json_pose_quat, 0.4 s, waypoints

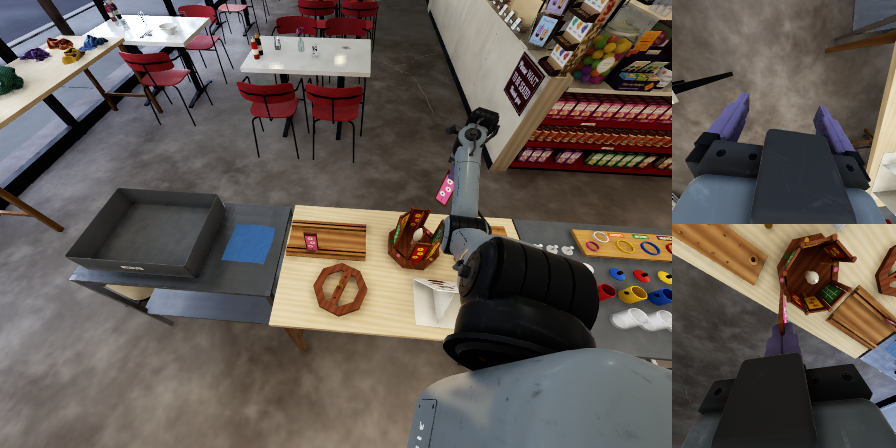R 72 -834 389, 0 0 -100, 46 89 0, 5. L 275 169 289, 18 0 -98, 0 -100 0, 94. Base. Head -66 55. Camera 189 -66 1021, 23 -52 -82, -91 -41 0
{"right": {"position": [0.072, -0.834, 0.389], "rotation": [0.001, -0.237, -0.971, -0.001], "gripper": 0.005}, "left": {"position": [0.275, 0.169, 0.289], "rotation": [0.002, -0.996, -0.001, -0.091], "gripper": 0.094}, "base": [0.000, 0.000, 0.000], "head": [-1.150, 0.958]}

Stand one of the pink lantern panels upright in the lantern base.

{"right": {"position": [0.074, -0.834, 0.389], "gripper": 0.000}, "left": {"position": [0.277, 0.168, 0.290], "rotation": [0.001, -0.996, -0.001, -0.092]}, "base": [-0.018, -0.005, -0.014]}
